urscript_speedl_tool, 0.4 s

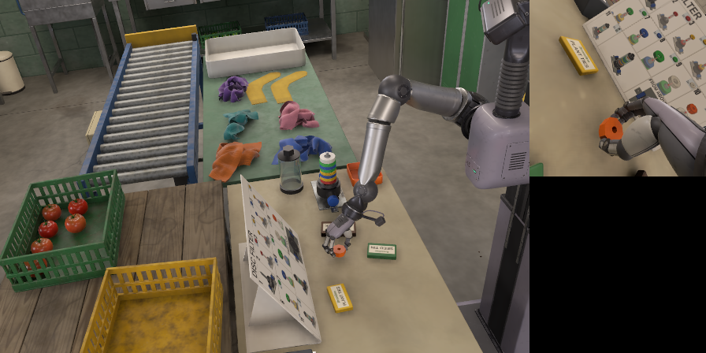R 114 1062 1139, 0 100 0, -93 0 -38, 32, tips 13 17 104, 20 61 105, 5 61 105, -8 34 49. Base. Camera 1093, -6 56 83, 99 10 0

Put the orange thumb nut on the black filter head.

speedl(in_tool([-0.077, -0.034, -0.086, -0.01, 0.00, -0.62]), a=5)
rq_move(201)
set_thumb([0.000, -0.006, 0.003])
set_index([0.001, 0.003, 0.000])
set_middle([0.002, 0.003, 0.001])
set_ring([0.000, 0.003, -0.002])
set_base([0.000, 0.000, 0.000])
